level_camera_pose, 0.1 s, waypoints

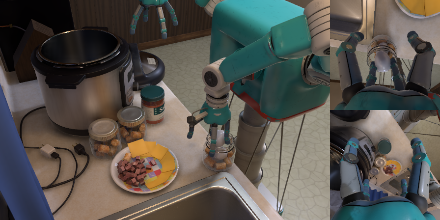R -36 396 942, 0 100 0, 43 0 -90, 126, tips 0 -73 123, 72 0 123, 0 72 123, -72 0 123. L 133 628 687, -1 100 0, -99 -1 14, 96, tips 0 66 123, 63 0 123, 0 -43 132, -27 0 132. Camera 739, 0 61 79, 100 1 0
R491599486500600500543500410126t500500500i500500500m500500500r500500500 L533657422499600500401499514096t500500500i500500500m500500500r500500500

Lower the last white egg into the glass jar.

L533661422499600500401499514079m500502500r505500499
